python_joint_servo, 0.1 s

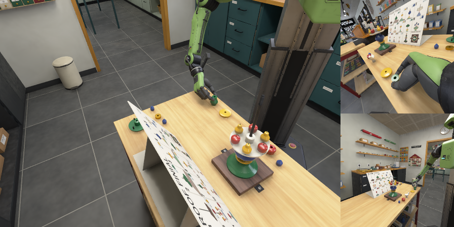R joints -55 58 87 37 97, 215 -365 815, 16 75 -64, 98 -20 0, 10, tips 15 28 124, 16 62 125, 6 43 74, -10 40 65. Torso joints 757. Camera 975 -286 1403, -68 -28 -67, -31 95 -8
arm.servo_j([-0.965, 1.018, 1.510, 0.654, 1.700])
arm.gripper.move(0.010)
arm.move_thumb(0.015, 0.028, 0.124)
arm.move_index(0.016, 0.062, 0.125)
arm.move_middle(0.006, 0.043, 0.074)
arm.move_ring(-0.010, 0.040, 0.065)
torso.move(0.757)

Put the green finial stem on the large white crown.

arm.servo_j([-0.966, 1.018, 1.512, 0.652, 1.700])
arm.gripper.move(0.000)
arm.move_thumb(0.016, 0.045, 0.118)
arm.move_index(0.017, 0.046, 0.120)
arm.move_middle(0.006, 0.043, 0.071)
arm.move_ring(-0.010, 0.040, 0.063)
